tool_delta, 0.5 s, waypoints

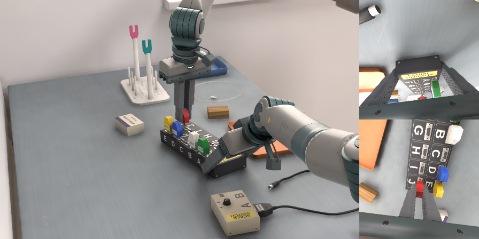R -21 633 1444, -8 99 13, -85 0 -53, 14. L 75 680 1266, -37 71 60, -85 0 -52, 96. Camera 1505, -2 41 91, 100 5 0

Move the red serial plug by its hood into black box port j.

R502499516500500500486 L505500506500502499490
